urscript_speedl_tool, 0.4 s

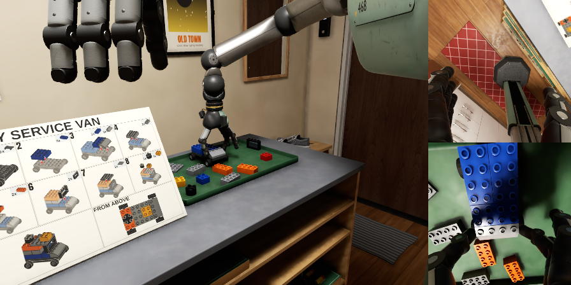R -4 336 1009, 1 100 2, 78 -2 63, 62, tips 0 -44 144, 23 79 145, 0 36 146, -23 79 145. L -71 1 274, 0 100 0, 10 0 99, 126, tips 0 76 145, 23 -74 147, 0 -74 147, -23 -74 147. Base. Camera 397, -1 29 96, 100 4 0

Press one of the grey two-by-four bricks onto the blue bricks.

speedl(in_tool([-0.024, -0.112, -0.072, -0.01, -0.04, 1.12]), a=5) # right
rq_move(99) # right
set_thumb([0.000, -0.010, 0.002]) # right
set_index([0.000, 0.048, -0.031]) # right
set_middle([0.000, 0.026, 0.000]) # right
set_ring([0.000, 0.041, -0.023]) # right
speedl(in_tool([-0.002, 0.000, -0.001, 0.00, 0.00, 0.00]), a=5) # left
rq_move(0) # left
set_thumb([0.000, 0.000, 0.000]) # left
set_index([0.000, 0.000, 0.000]) # left
set_middle([0.000, 0.000, 0.000]) # left
set_ring([0.000, 0.000, 0.000]) # left
set_base([0.000, 0.000, 0.000])
